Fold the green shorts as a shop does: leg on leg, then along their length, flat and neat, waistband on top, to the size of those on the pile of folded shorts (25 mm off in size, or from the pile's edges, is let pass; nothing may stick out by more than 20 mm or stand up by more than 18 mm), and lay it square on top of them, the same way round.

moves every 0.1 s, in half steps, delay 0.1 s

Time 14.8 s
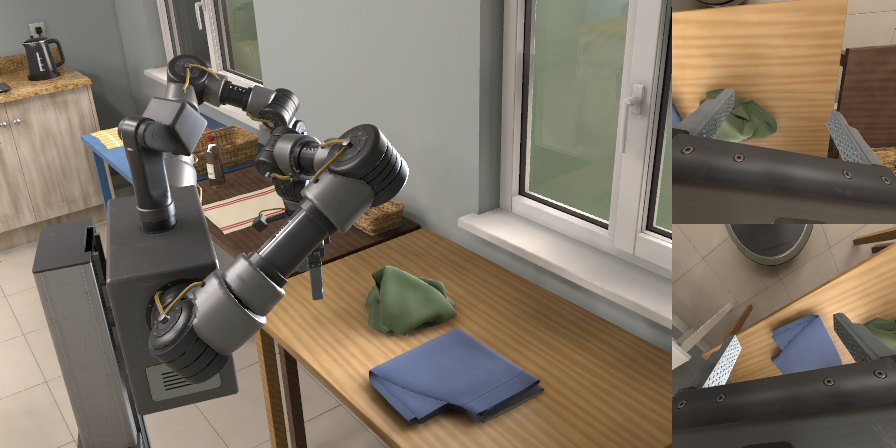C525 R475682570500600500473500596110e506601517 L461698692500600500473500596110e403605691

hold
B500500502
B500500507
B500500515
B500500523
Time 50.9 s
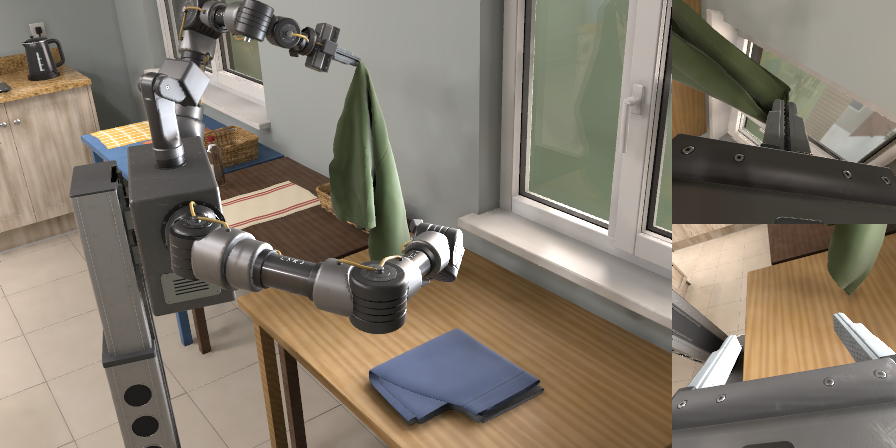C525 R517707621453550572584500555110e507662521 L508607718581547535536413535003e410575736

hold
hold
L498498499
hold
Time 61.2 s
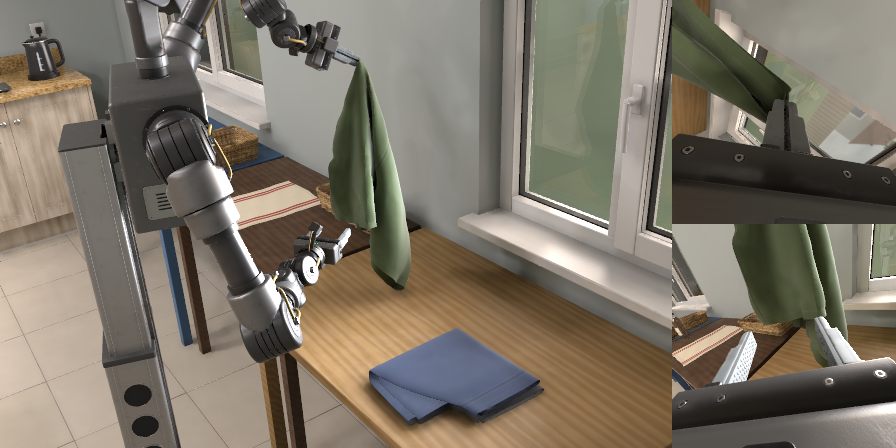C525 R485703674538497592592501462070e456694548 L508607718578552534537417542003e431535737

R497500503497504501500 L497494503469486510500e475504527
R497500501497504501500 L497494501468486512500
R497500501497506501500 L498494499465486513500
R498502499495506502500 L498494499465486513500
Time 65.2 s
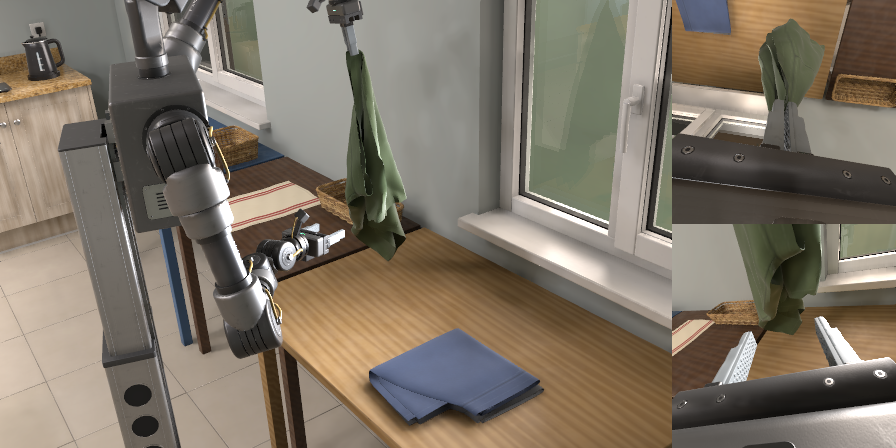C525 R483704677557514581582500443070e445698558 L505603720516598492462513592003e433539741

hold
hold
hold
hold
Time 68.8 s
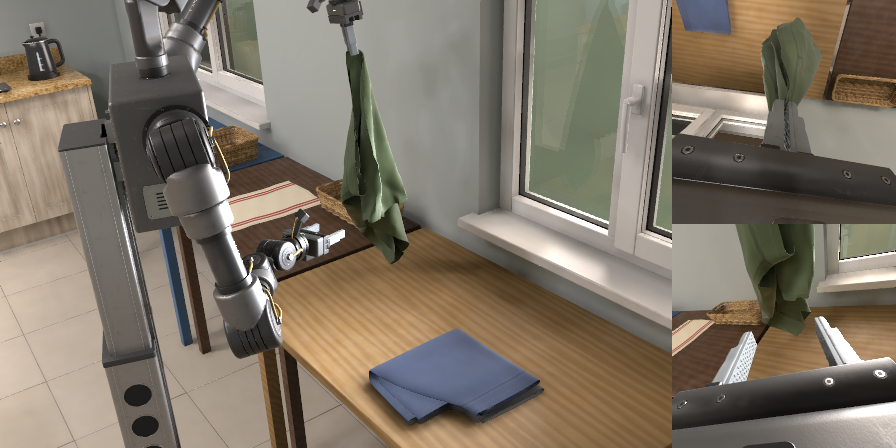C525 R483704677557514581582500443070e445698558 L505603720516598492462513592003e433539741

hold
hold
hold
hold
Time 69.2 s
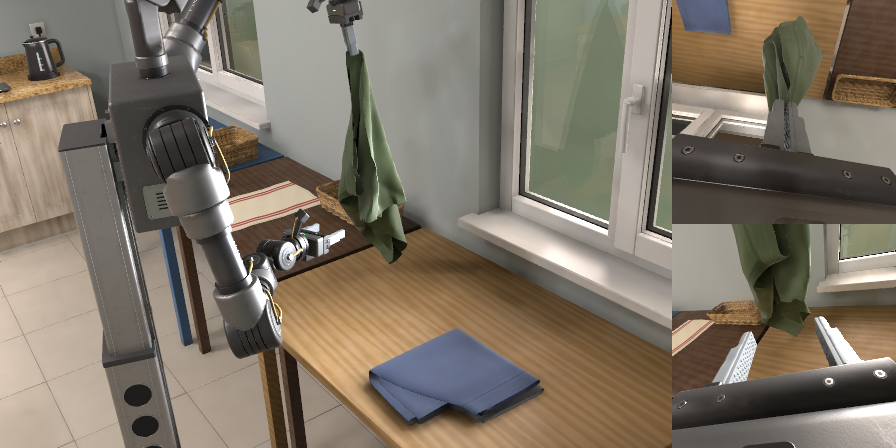C525 R483704677557514581582500443070e445698558 L505603720516598492462513592003e433539741

hold
hold
hold
hold
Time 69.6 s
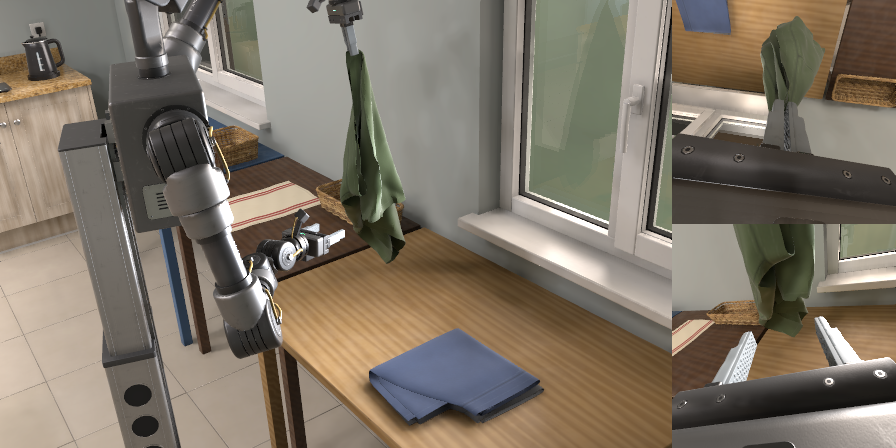C525 R483704677557514581582500443070e445698558 L505603720516598492462513592003e433539741

hold
hold
hold
hold
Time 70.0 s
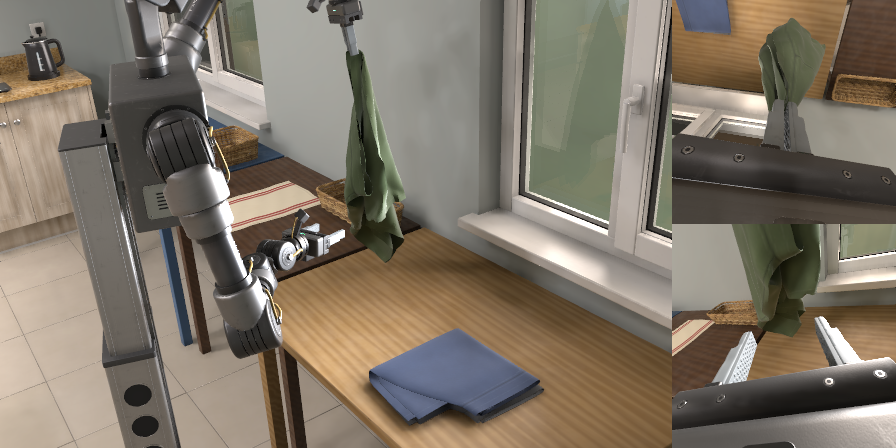C525 R483704677557514581582500443070e445698558 L505603720516598492462513592003e433539741

hold
hold
hold
hold
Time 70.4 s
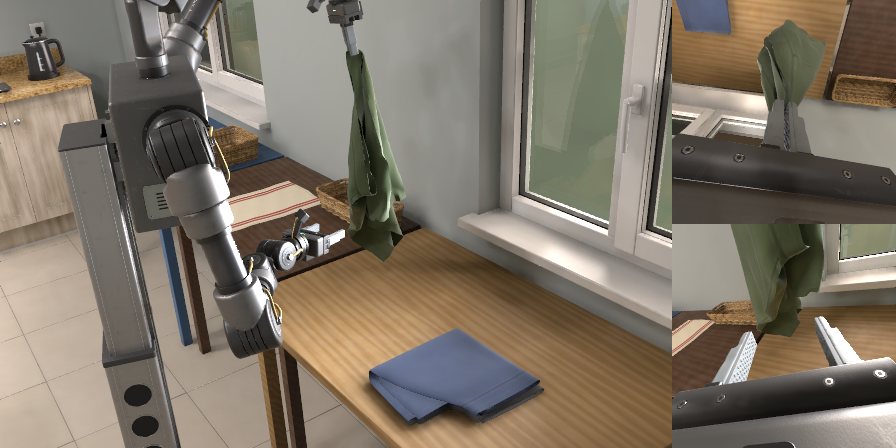C525 R483704677557514581582500443070e445698558 L505603720516598492462513592003e433539741

hold
hold
hold
hold
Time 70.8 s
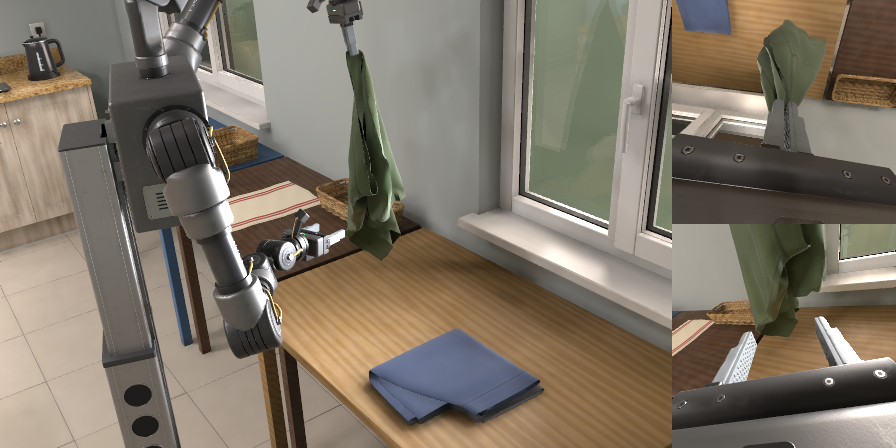C525 R483704677557514581582500443070e445698558 L505603720516598492462513592003e433539741

hold
hold
hold
hold
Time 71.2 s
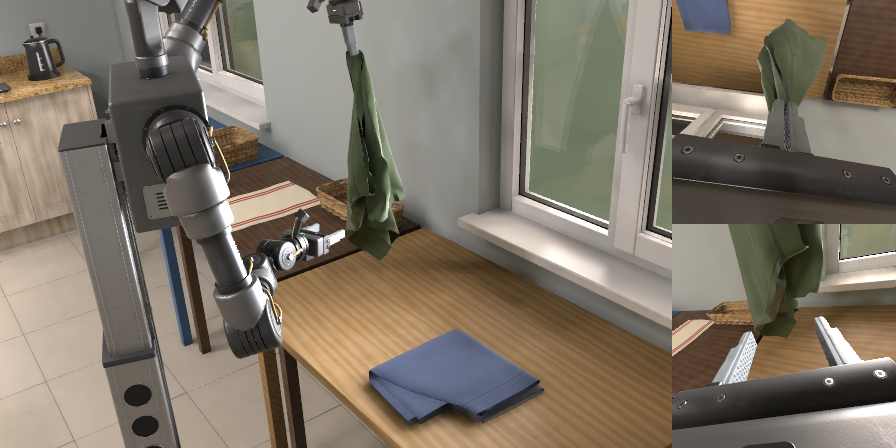C525 R483704677557514581582500443070e445698558 L505603720516598492462513592003e433539741

hold
hold
hold
hold
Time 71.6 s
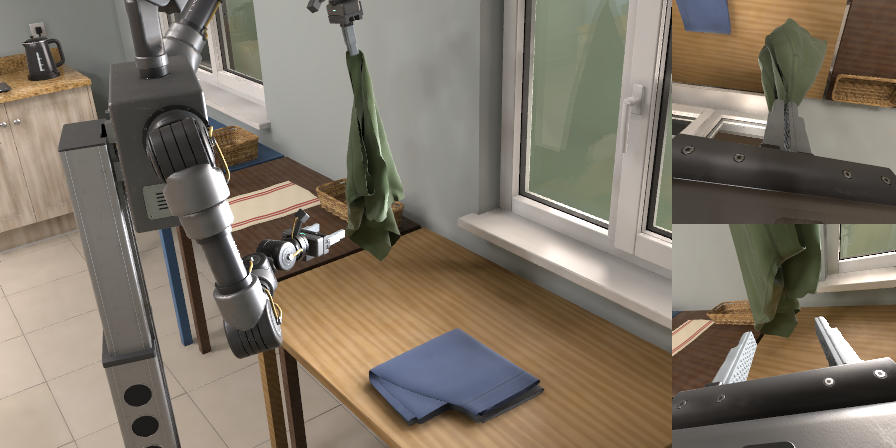C525 R483704677557514581582500443070e445698558 L505603720516598492462513592003e433539741

hold
hold
hold
hold
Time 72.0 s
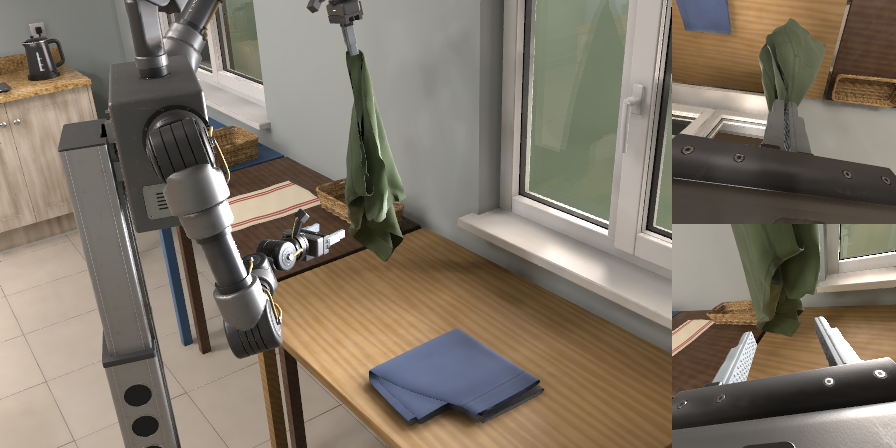C525 R483704677557514581582500443070e445698558 L505603720516598492462513592003e433539741

hold
hold
hold
hold
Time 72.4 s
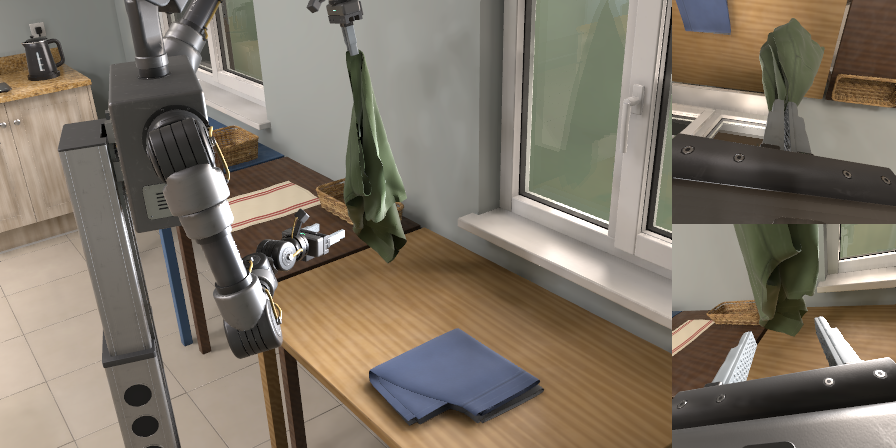C525 R483704677557514581582500443070e445698558 L505603720516598492462513592003e433539741

hold
hold
hold
hold
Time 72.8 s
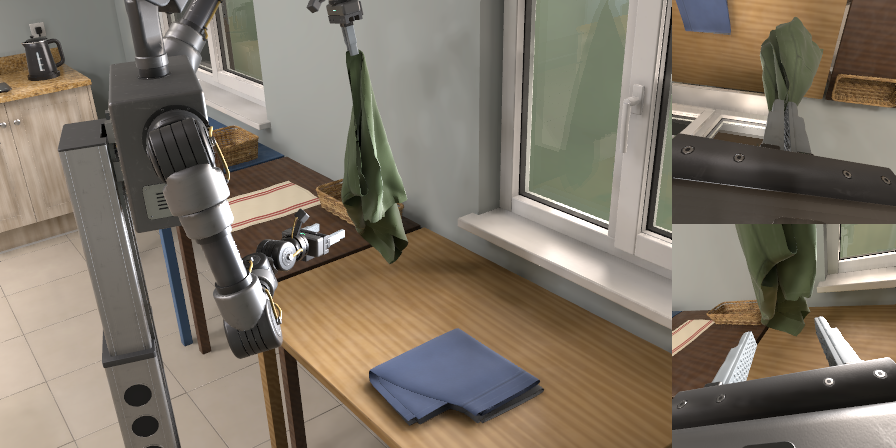C525 R483704677557514581582500443070e445698558 L505603720516598492462513592003e433539741

hold
hold
R507500498502496501494
R517500495502494501500
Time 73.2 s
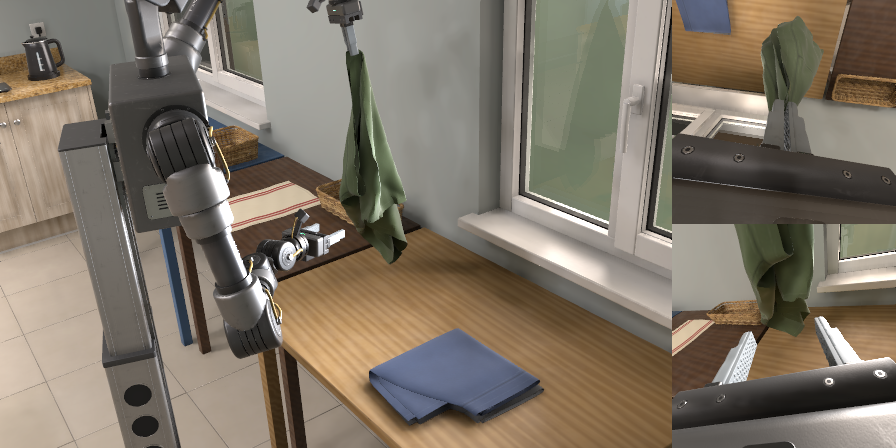C525 R483704677557514581582500443070e445698558 L505603720516598492462513592003e433539741

R532502493503488499500
R541502494503484499500
R546504496503482499500
R547504500503482499500
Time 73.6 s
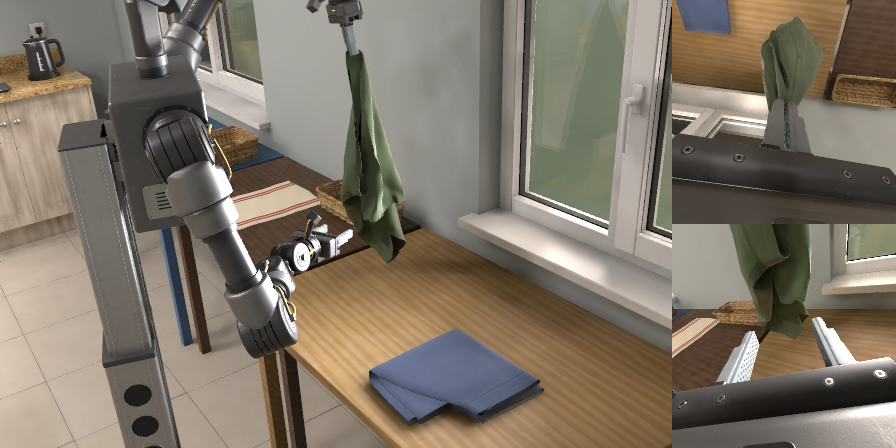C525 R490705676548512587587500451064e456694553 L505603720516598492462513592003e433539741

R545504506504482499500
R545500510505482498500
R545500512505482498500
R546500515503482497500
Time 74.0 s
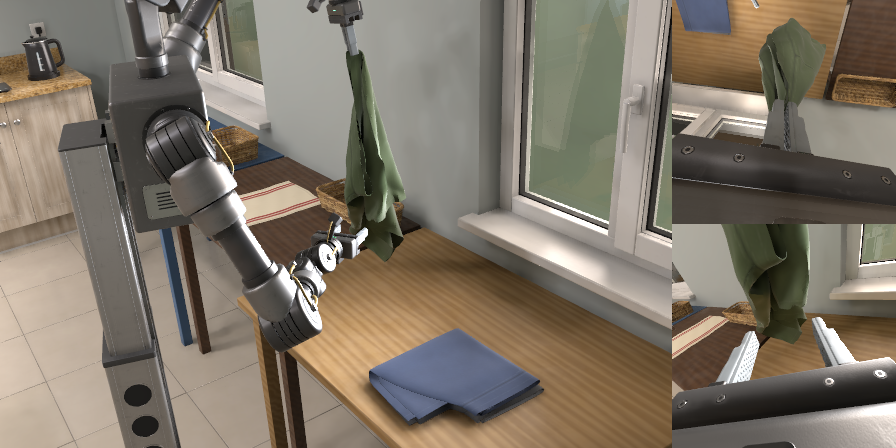C525 R499705678538508592592501462064e467689552 L505603720516598492462513592003e433539741

R544500520504482499500
R542500524504482499500
R541500528504484499500
R538500529503486497500
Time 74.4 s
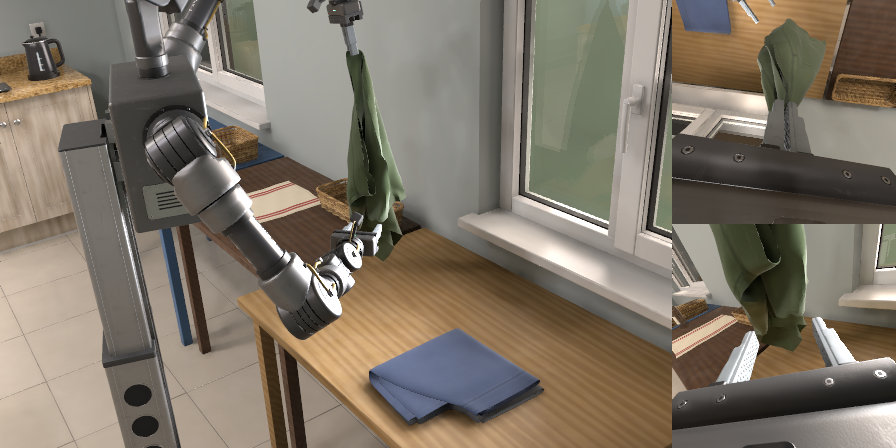C525 R507706681528506596596501472064e474685554 L505603720516598493462513592003e433539741

R531500526503488499500
R522498521503490499500
R513498511
hold
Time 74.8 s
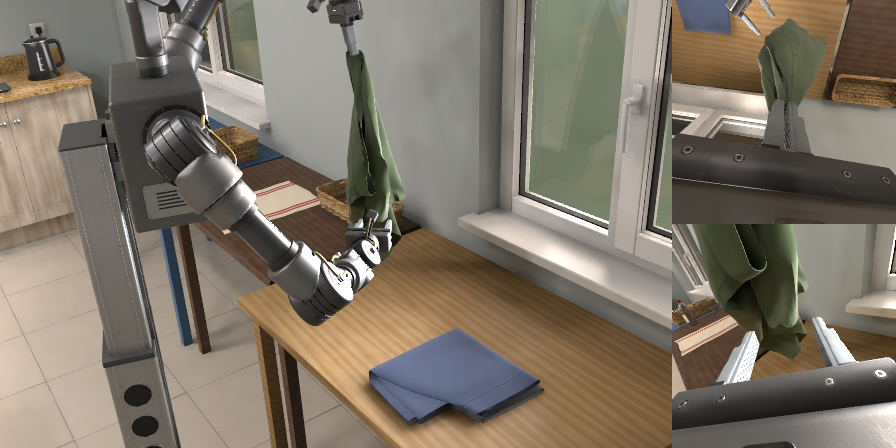C525 R513705687520503598598500480064e481682561 L505603720516598492462513592003e433539741

R498500499
hold
hold
hold
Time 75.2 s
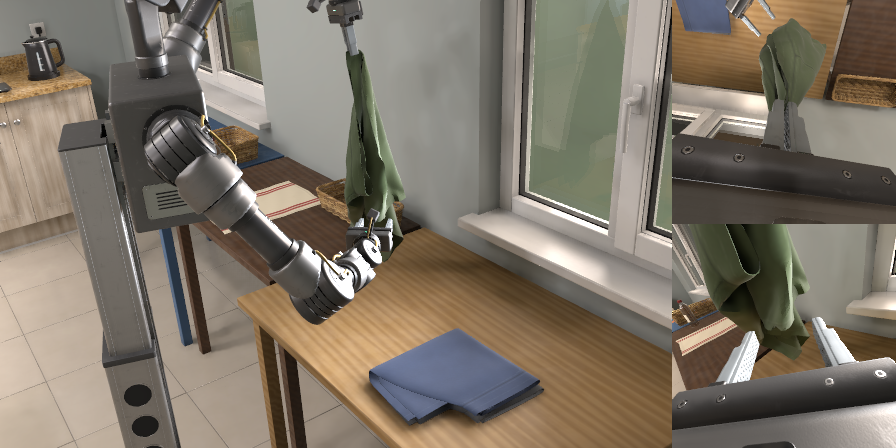C525 R513705686520503598598500480064e481682561 L505603720516598492462513592003e433539741

hold
hold
hold
hold
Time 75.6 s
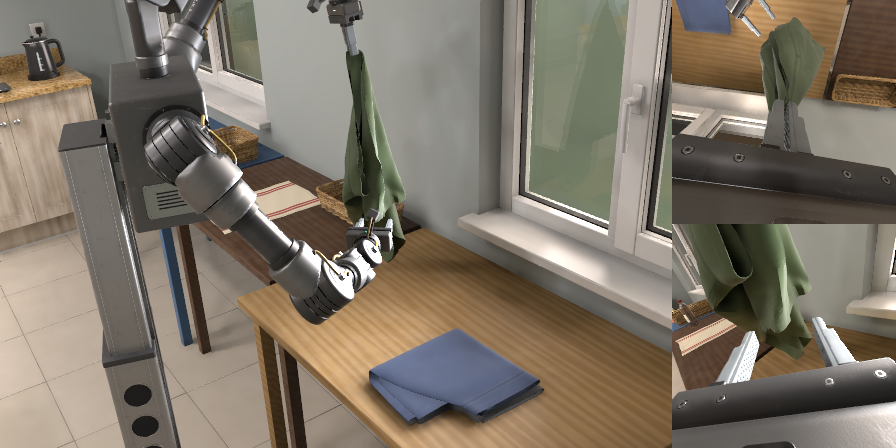C525 R513706687520503598598500479064e480682561 L505603720516598492462513592003e433539741

hold
hold
hold
hold
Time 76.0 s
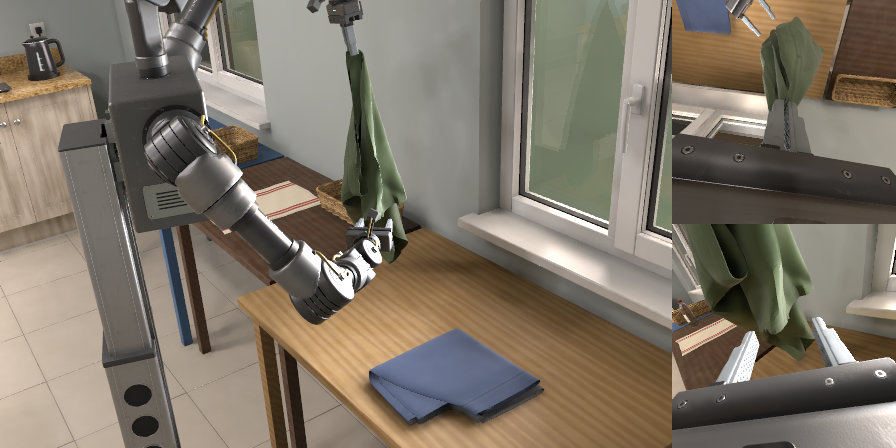C525 R513706687520503598598500479064e480682561 L505603720516598492462513592003e433539741

hold
hold
hold
hold
hold
